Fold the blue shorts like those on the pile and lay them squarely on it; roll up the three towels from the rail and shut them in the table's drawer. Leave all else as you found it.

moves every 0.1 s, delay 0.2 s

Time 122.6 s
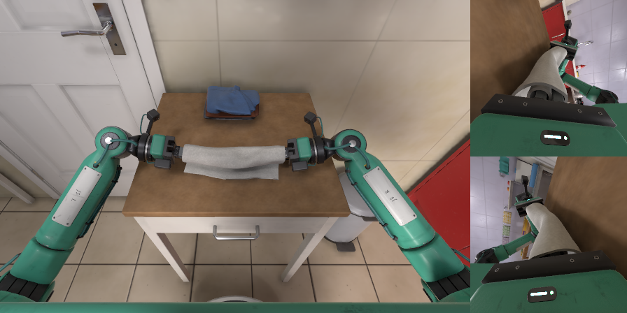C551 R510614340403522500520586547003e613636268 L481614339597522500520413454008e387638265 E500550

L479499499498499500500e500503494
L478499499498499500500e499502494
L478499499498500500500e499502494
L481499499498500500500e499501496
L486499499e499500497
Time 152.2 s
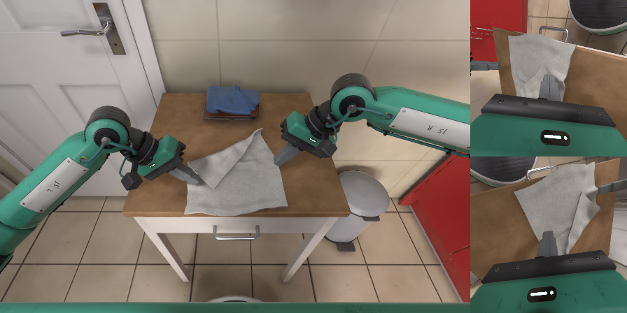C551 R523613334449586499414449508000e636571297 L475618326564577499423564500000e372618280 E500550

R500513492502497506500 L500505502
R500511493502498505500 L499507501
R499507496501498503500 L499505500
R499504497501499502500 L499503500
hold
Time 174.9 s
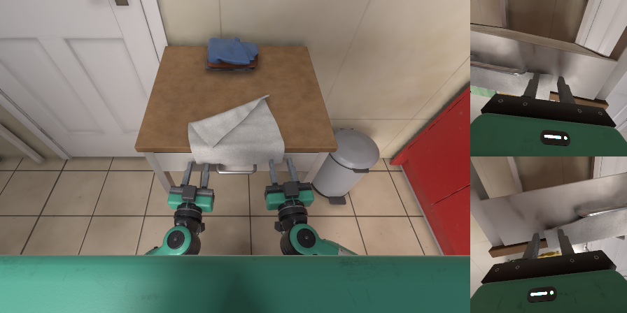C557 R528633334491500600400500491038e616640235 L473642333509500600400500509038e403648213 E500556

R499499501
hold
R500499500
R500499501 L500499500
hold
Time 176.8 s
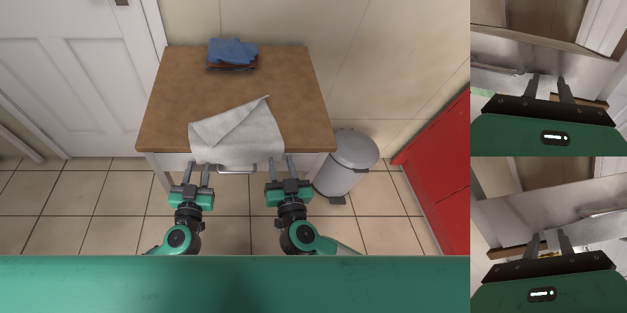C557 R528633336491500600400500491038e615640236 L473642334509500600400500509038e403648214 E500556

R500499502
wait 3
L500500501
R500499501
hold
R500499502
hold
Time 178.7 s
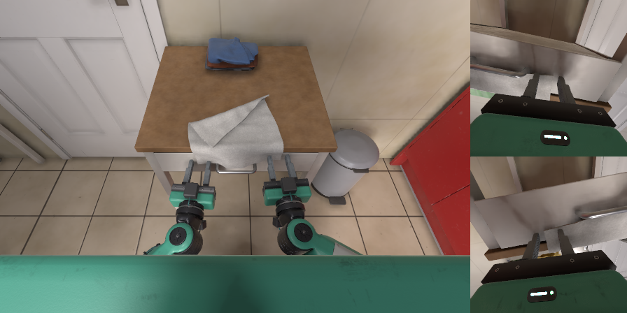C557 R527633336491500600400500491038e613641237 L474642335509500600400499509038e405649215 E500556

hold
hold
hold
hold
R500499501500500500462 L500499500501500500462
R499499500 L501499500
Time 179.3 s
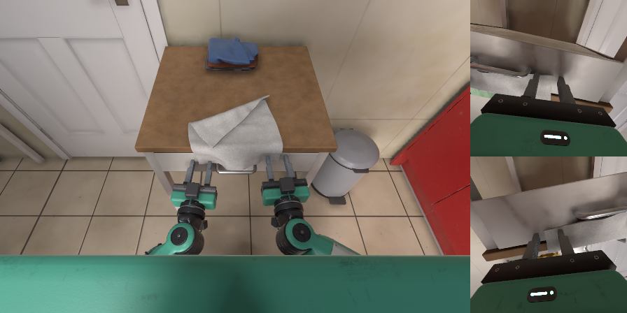C557 R526633336491500600400500491038e613641237 L474642335509500600400500509038e405649215 E500556

R499499500
R498499501 L501499500
R499499503 L501500501
R499499502 L501500500
L501500500
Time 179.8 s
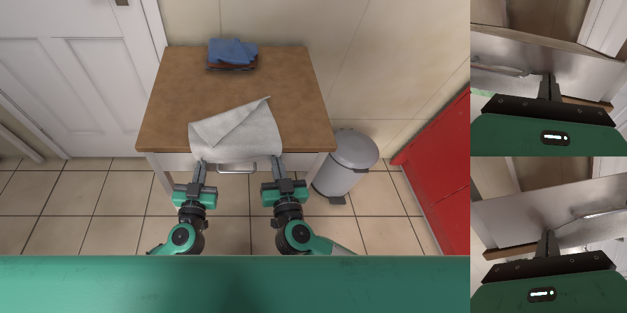C557 R526633336491500600400500491003e613641237 L475642335509499600400499509003e405649216 E500556

R499499502 L502500500
R499499502
R498498502 L502499500
R499498502
R499498501
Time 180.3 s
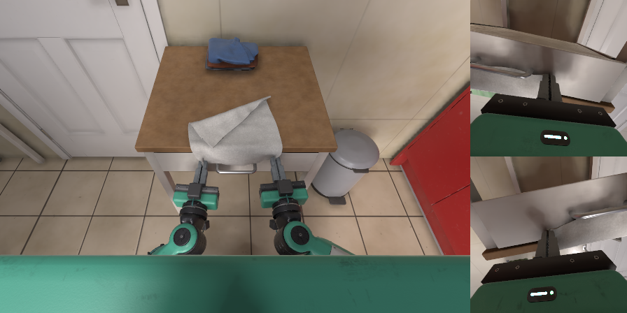C557 R525634335491500600400500491003e612642236 L476642335509499600400499509003e406649215 E500556

R500499502501500500500
R500499501
hold
hold
hold
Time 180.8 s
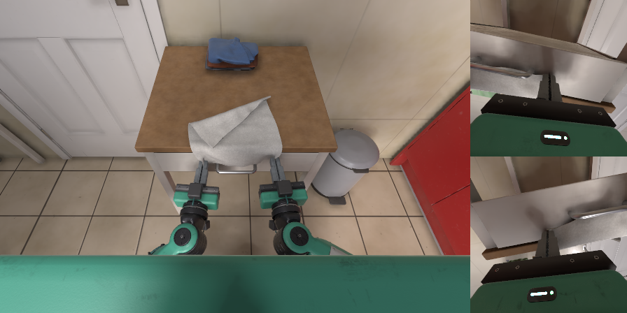C557 R525633334491500600400500491003e612642236 L476642335509500600400499509003e407649215 E500556

R500498501
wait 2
R500497500 L500497498499500499500
R500496498501499500500 L500493496499501499500
R499493495501497500500 L499487493500502500500
R499491492500496499500 L498483490500504501500
R498489489500494499500 L498479488500506501500
R498488489500493499500 L498476487501507501500
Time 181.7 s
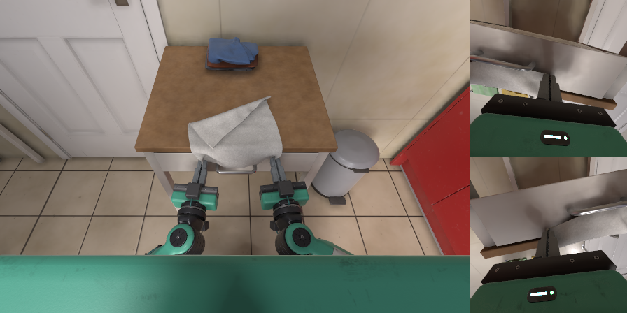C557 R525632333488499599401500488003e613641235 L476638333511500599401500511003e405649214 E500556

R498487490500492498500 L498476488501507501500
R499487492501492498500 L499478490500508501500
R499487494501491498500 L499480493500509502500
R499486496501491498500 L500481496501509503500
R499486497501490498500 L500483498502510503500
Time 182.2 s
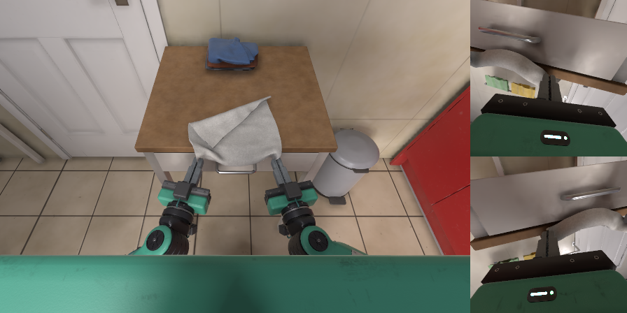C557 R524626328476500597403503476003e621636236 L475627328524501597403498524003e394645216 E500556

R500486498501489497500 L500484498502511503500
R500486499502488496500 L499484498502512504500
R500485499502487495500 L500485498502513505500
R500485499502487495500 L500486499502513505500
R500485498503486495500 L500486499503514505500
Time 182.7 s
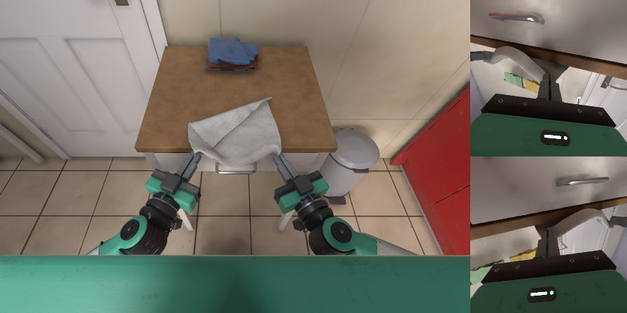C557 R524618328455500589411510455003e634623242 L475617327544500590411490544003e374634229 E500556

R500486498504486495500 L500487498504514506500
R500486499504487494500 L500488498504513506500
R500486500505487494500 L500488499505513506500
R500487499505487494500 L500488499505513506500
R500489499506488494500 L500489499506512506500e479469520
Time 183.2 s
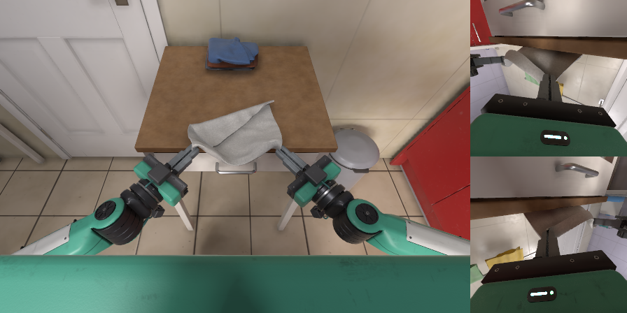C557 R524611327437500578424521438003e643611247 L475612327562500578423480561003e361622238 E500556

R500489499507489494500 L500490499507511506500e482470519
R500490500508489493500 L500490499508511507500e485473516
R500491499508489493500 L500490499508511507500e488476513
R500494499505493496500 L500494499505507505500
hold
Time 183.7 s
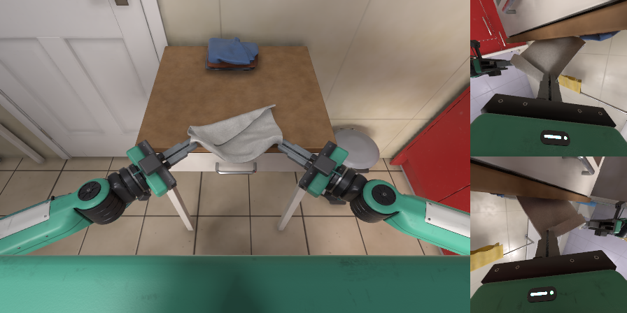C557 R524606327422500563442537428003e649600250 L475606327577500564441464572003e351607248 E500556

R499499499
hold
hold
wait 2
Le498496504
Le496491508
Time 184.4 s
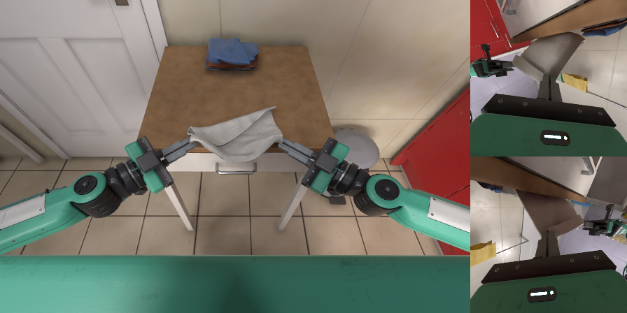C557 R524605327420500560445540426003e650599250 L475606327580501560445460573003e349603250 E500556

Le495487511
Le495485512
Le496484512
Le496483513
Le496483514
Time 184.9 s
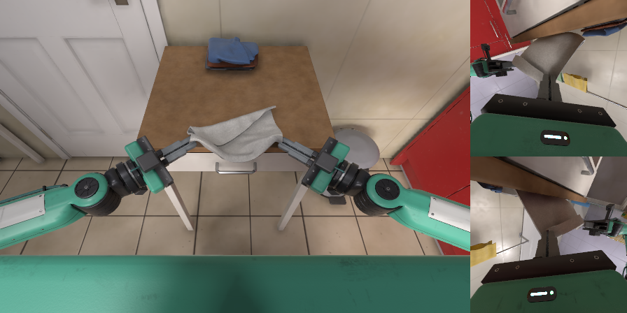C557 R524605327420500560445540426003e650599250 L475605327580500560445460573003e347596255 E500556

Le497482515
Le497482515
Le497482514
L500499499e498482514
Le499484513
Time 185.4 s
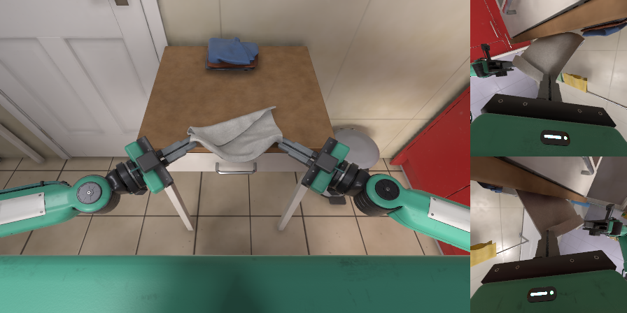C557 R524605327420500560445540426003e650599250 L475605327580500560445460573003e346589261 E500556

hold
hold
hold
hold
hold
Re502494505
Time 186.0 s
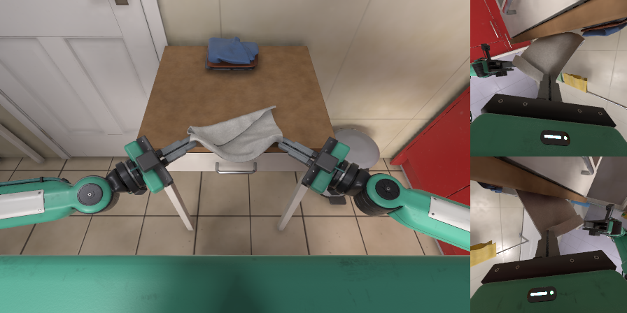C557 R524605327420500560445540426003e650599251 L475605327580501560445460573003e345583266 E500556

R500499499e503488509
Re504485511
Re504485512
Re504485512
Re503485512
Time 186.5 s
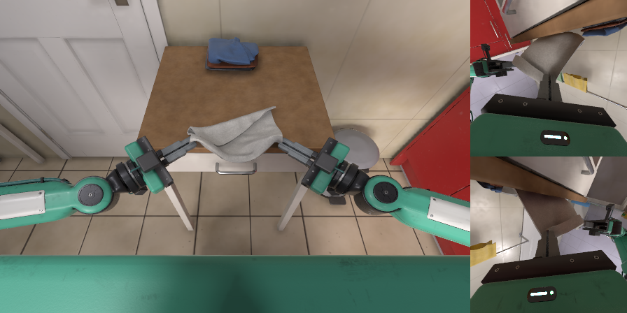C557 R524605327420499560445540426003e652593255 L475605327580501560445460573003e345583266 E500556

R501499500e503484513
Re502484513
Re502484513
Re501485513
R500499499e501485513
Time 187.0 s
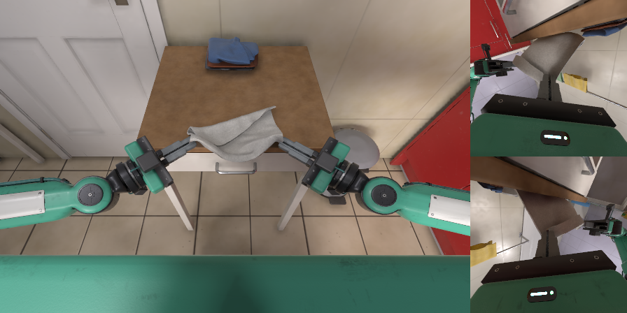C557 R524605327420499559445540426003e653585261 L475605327580501560445460573003e345583266 E500556

Re500488510
hold
hold
hold
R500498499501499499500 L500498499501501501500
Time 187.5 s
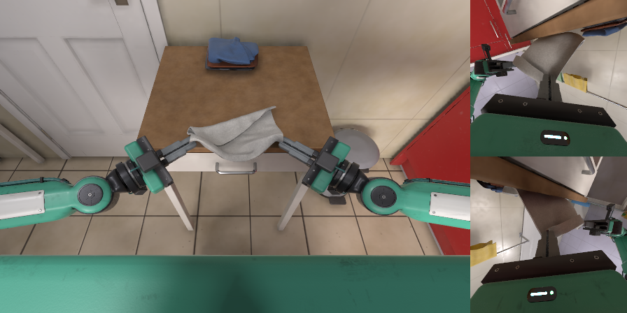C557 R524605327419500559446540426003e653580265 L475605326580501560445460573003e345583266 E500556

R500497499503498498500 L499497499503503502500
R500496499506495496500 L499496499506505503500
R500494499508493495500 L499494499508507504500
R501492499510491494500 L500492499510508506500
R501492499511490493500 L500492499511509507500e497492499
R501492500512491493500 L499492499512510507500
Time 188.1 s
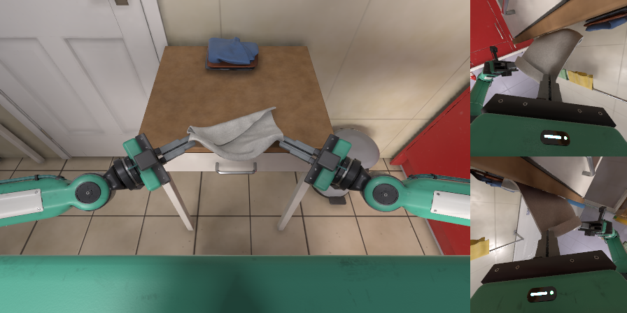C557 R524604327416499554452548426003e654579264 L475604326584500555451453574003e345582264 E500556

R501492500512491494500 L499492500512510506500
R500491500512491494500 L500492500513509506500
R500492500513491494500 L500491499513508506500
R500492499513492495500 L500492499513508506500
R500492498513492496500 L500492498513508505500
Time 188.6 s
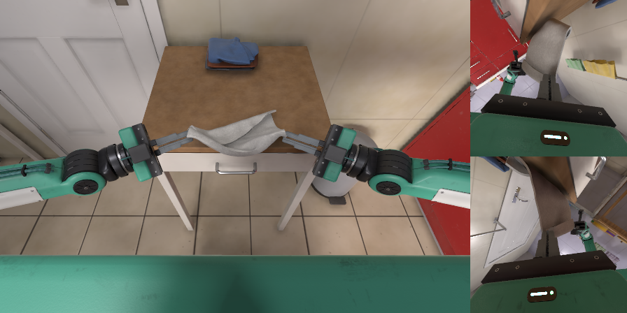C557 R525600328408500540470567432003e655573265 L474600327591500541470433568003e343576265 E500556

R500492499513492496500 L500492499513508504500
R499492500513492496500 L500492500513507504500
R499492500513493496500 L500492499513507504500
R500492500513493496500 L500492499513507504500
R501492500514494497500 L500492500513507503500
